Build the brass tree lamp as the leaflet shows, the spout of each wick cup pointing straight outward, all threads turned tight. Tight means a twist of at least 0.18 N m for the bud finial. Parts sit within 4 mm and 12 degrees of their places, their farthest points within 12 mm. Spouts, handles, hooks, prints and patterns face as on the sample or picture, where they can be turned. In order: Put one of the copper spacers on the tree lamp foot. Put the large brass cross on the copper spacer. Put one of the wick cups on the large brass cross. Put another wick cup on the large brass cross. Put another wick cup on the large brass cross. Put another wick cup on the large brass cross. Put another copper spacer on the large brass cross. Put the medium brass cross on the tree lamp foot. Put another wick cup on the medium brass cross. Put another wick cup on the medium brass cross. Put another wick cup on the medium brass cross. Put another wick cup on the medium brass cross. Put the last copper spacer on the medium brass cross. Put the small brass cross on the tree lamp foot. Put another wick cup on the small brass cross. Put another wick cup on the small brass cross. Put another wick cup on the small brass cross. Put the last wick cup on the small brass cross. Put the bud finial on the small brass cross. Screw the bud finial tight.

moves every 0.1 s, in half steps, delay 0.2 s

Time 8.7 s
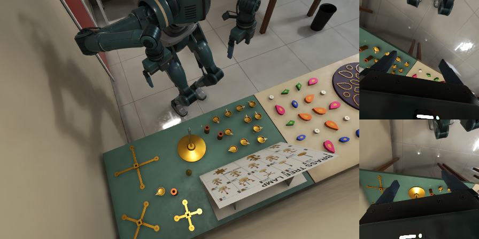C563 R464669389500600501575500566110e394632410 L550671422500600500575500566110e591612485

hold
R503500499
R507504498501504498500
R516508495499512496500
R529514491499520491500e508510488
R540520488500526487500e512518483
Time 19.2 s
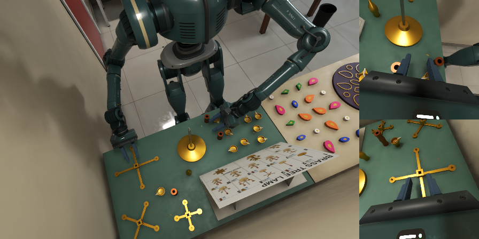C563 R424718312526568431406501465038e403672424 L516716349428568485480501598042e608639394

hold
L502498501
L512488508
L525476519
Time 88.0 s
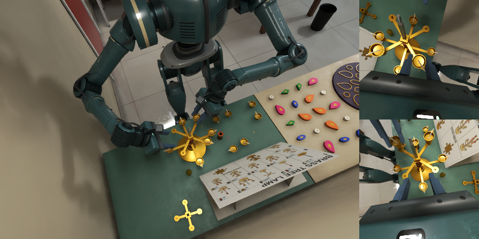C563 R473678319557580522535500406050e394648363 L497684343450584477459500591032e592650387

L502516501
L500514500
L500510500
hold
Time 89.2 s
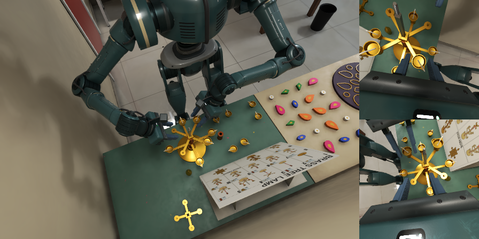C563 R479674332556580521535500406050e392648367 L497687343449583478459499591044e592651388

R568498584500504506500 L556442502
R578508575499504508500 L582440496501500498497
R586518565497506509500 L599446489
R589526556496508511500 L606454487500500500500
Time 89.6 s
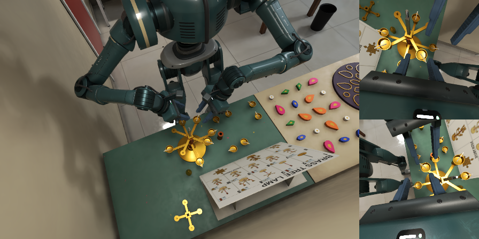C563 R493673350553582519533501406050e397653364 L508677343450584478459500591042e600646391

R590534547496508511500 L611462485
R591540542496508511500 L611472483
R593544538496508513500e621554486 L614482482
R594544534497510516500e622546495 L616492482
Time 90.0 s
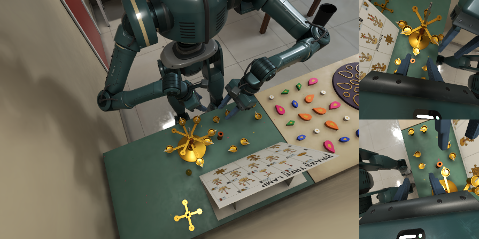C563 R511680360547587514528501404050e418665357 L530669340450584478459500591041e614639400

R593544531497510514500e618534500 L616500482
R593546531497510514500e612524506 L614506482
R592546533496508513500 L603512484
R592544533496508513500e605500502 L587512487
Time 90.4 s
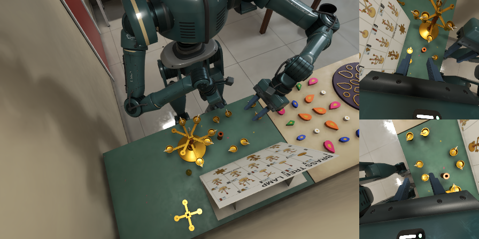C563 R531690367538592510521502402050e443673357 L554668336450584478459499591041e622636411

R592546533497510514500e602488499 L562512491
R593546531497510514500e602484505 L541506493
R592544533497508514500e603476508 L520502496
R590544533498508512500e600476517
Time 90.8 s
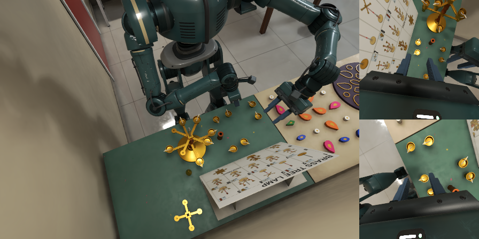C563 R550699374528596505515501401050e465672358 L568670334450584478459499591041e624636415

R580544527501508511500
R564544522501506509500e568482525
R542540514501504504500e544480508
R521532505499502502500e521486501
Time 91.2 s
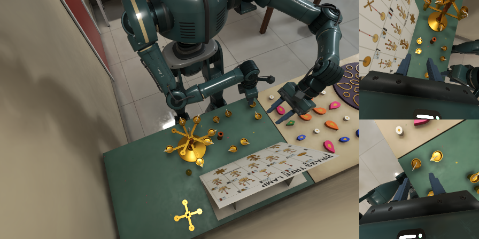C563 R567708380520598503509501400050e484667362 L569670333450584478459500591041e624636415

R508524501
R504516501
R502510501
R500506500
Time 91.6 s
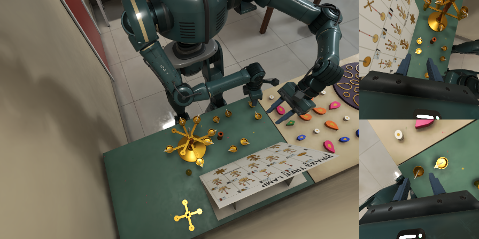C563 R570714381519598502509501400050e487665363 L569670333450584478459500591041e624635415

hold
hold
hold
R504514501500502500500 L519500506
R506528502500504500500 L539500515
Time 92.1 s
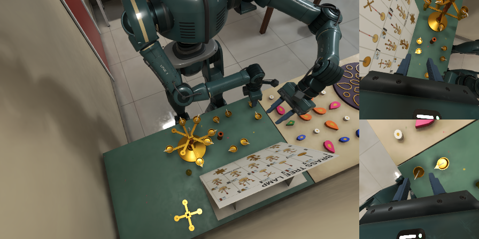C563 R570714381519598503509501400050e486666363 L569670333450584478459500591041e624635415

R508536503 L556502521
R508534501500502500500 L558502522
R509532499 L547500518
R508528501 L532498513
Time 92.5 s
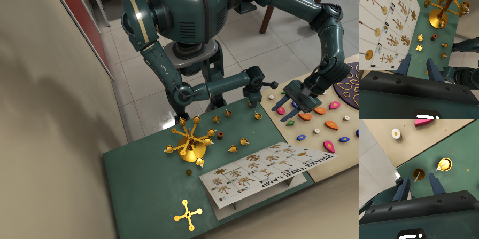C563 R571720381519598502507501400050e487667365 L577671336450584478459500591041e627634421

R506520502 L515500507
R504514501 L506500502
R502508501
hold
